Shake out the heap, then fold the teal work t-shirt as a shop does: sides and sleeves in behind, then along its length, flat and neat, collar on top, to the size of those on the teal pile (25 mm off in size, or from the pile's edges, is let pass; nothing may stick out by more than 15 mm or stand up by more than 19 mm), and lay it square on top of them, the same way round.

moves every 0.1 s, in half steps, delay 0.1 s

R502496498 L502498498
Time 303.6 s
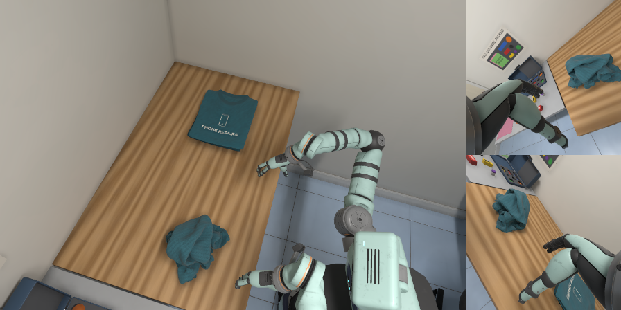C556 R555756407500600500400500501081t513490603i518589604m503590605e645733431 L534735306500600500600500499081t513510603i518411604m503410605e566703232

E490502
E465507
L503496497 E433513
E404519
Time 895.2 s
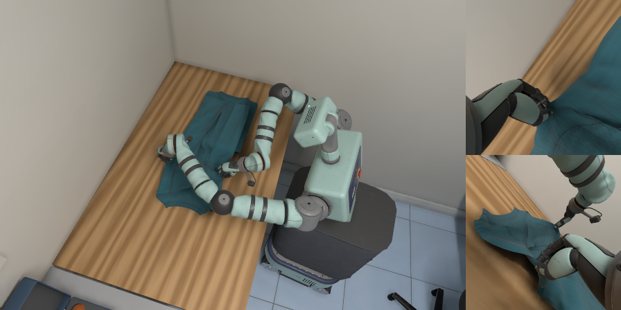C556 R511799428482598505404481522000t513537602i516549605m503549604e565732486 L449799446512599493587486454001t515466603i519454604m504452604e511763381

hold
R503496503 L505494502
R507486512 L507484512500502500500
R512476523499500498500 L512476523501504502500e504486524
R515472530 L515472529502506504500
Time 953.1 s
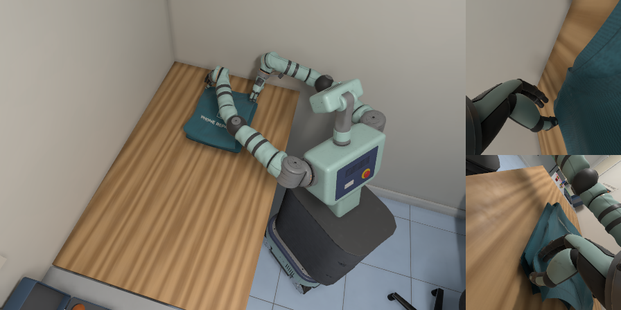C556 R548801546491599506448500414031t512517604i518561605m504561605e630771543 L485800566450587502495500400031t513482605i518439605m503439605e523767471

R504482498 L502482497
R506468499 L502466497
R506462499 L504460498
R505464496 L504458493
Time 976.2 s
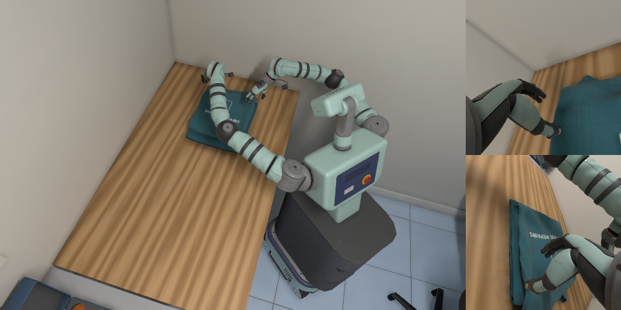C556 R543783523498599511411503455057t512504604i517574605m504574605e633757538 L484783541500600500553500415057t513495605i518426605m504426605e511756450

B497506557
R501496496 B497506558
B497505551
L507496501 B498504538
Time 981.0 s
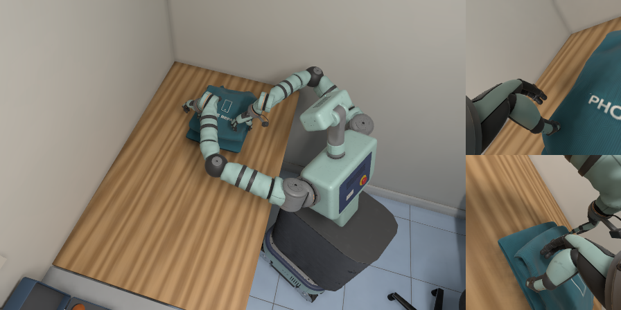C556 R530793487508600505400507504050t513508604i517570605m504571605e609748531 L472793508496600509584508447047t513491605i518430605m504431605e504762418

R503522497 L503522500
R501522499 L504520499
R503520500 L504520499
R503518500 L503518497e501508501
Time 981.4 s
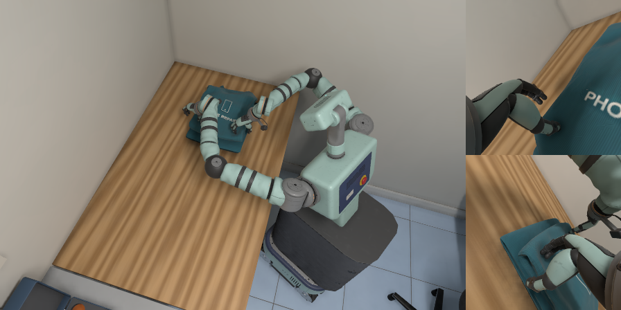C556 R530798487508600505400508505050t513508604i517570605m504571605e608751531 L472798508496600509584508447048t513491605i518430605m504431605e503764417

R503510500 L503510497
hold
L503498500t500500499
hold
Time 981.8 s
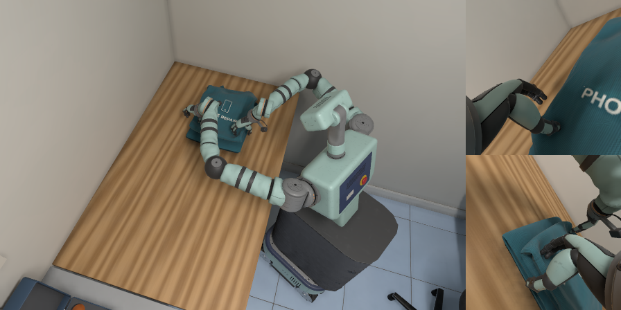C556 R531800487508600505400507504050t513508604i517570605m504571605e608752532 L472800508496600509584508447047t513490605i518430605m504431605e503764417

Rt500502500i500498500m500498500 Lt500499500i500502500m500502500
R500498500t500505500i500497500m500499500 L504498499t500495500i500503500
R499498499t500502500i500498500m500498500 L506498497t500497500i500502500m500502500
R497498500t500503500i500498500 L504498496t500496500i500502500
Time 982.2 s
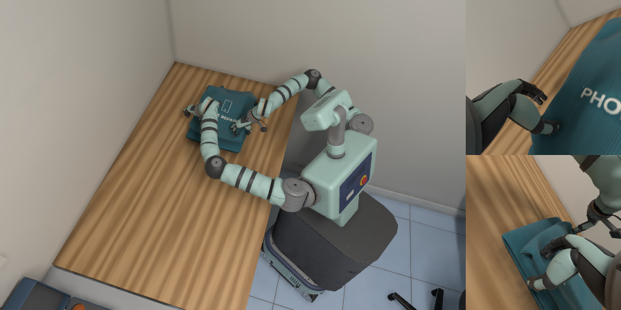C556 R530800487508600505400507504046t513510604i517569605m504570605e608752531 L472800508496600509584508447044t513489604i518432605m504432605e503764417

R497498500t500508500i500494500m500497500 L506498497t500491499i500506499m500504499
R499498499t500504500i500496500m500496500 L506498497t499500500i500501500m500501500
R499498499t500503500m500498500 L506498497t500494500i500504500m500503500
R497500500t501509499i500493499m500496500 L507498496t500499500i500501500
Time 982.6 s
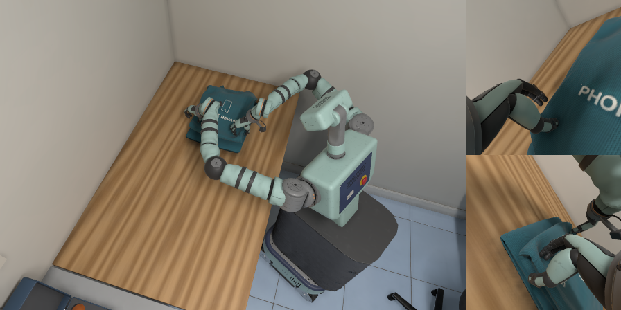C556 R529800487508600505400507505037t513515604i517565605m504566605e607752531 L473800508496600509584508447037t513485604i518436605m504435605e503764416

R497500500t500503500i500495500m500496500 Lt500498500i500502500m500501500
R497498500m500496500 L504498496t500492499i500506499m500503499
Rt500502500i500498500m500499500 L506498497t500497500i500504500m500505500
R500498500t501511498i500493499m500497500 L506498497i500503500
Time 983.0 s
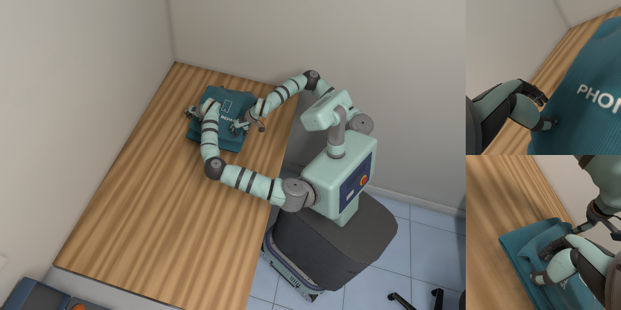C556 R528800487508600505400507504029t513519604i517560605m504562605e607753530 L474800507496600509584508447027t513480604i518441605m504438605e503764416

R497498500t501519495i500488497m500495499 L506498497t500498501i500503501m500504501
R497498500t501518494i500488496m500493498 L507496496t500499500i500501500
R497498500t501513495i500490497m500494498 L507496496t500493499i500505499m500503499
R497496500m500495499 L509496497t501485496i500510497m500506498
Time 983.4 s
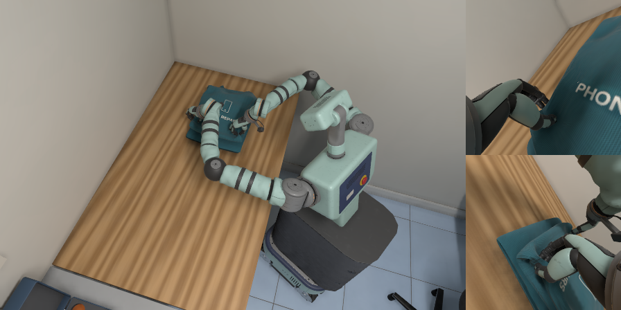C556 R527801487508600505400508504004t514536600i517550603m504555603e606753530 L475800507496600509584508447021t513477604i518444605m504442605e503764415

R499496499t500506498 Lt501481494i499513496m500507497
R499496499t500507498i500493498m500498500 L506494497
R497496500i500492498m500497500 L507494496i500507498m500504499
R497494500t501508497 L507496496t501492497m500503500
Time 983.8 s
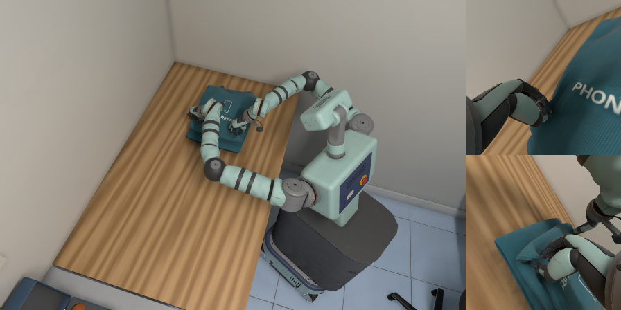C556 R526800488508600505400508505002t514536601i518550603m504553603e606753530 L476800506496600509584508447002t514465601i517452603m504448603e503764415

Rt501509497i499491498m500497500 L506496497i500507498m500503500
R500496500i499491497m500497499 L504494499t501491497i499508498m500503500
Rt500510496i499490497m500497499 L504494499t501490496m500504499
R503494500t501511495m500497499 L504494499i499509497
